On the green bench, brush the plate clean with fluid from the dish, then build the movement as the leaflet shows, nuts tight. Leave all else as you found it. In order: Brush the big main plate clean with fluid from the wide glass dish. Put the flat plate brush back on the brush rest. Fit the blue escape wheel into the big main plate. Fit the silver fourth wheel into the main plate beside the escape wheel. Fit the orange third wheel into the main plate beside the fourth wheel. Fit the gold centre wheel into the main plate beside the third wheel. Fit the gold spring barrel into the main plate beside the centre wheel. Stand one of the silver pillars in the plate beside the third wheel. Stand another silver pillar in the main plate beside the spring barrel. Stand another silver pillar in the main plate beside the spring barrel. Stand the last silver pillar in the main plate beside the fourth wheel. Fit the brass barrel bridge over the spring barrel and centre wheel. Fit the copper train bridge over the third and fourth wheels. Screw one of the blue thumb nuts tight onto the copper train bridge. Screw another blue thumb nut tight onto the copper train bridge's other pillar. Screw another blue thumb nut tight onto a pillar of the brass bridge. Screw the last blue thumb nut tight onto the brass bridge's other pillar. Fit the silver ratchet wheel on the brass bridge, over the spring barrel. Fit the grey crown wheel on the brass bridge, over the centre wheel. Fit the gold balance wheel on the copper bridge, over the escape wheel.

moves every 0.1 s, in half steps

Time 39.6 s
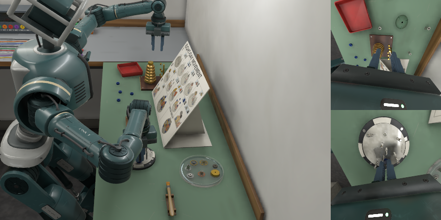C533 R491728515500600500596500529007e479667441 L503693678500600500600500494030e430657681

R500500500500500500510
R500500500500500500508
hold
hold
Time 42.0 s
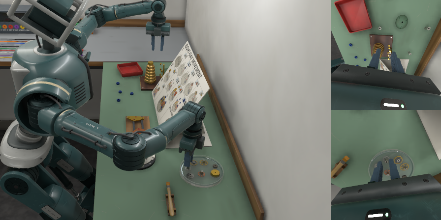C533 R535726510500600500536500593019e487666452 L503693678500600500600500494030e430657681

hold
R499500499
hold
hold
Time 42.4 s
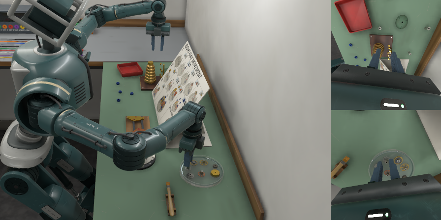C533 R535726509500600500536500593019e487666452 L503693678500600500600500494030e430657681

hold
R500508500
R500518500
R503522500
R503518500
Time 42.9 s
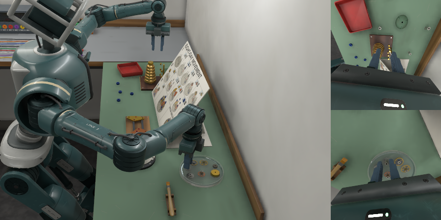C533 R535729509500600500536500593019e487667452 L503693678500600500600500494030e430657681

R500512500
R500506500
hold
R500500500500500500481
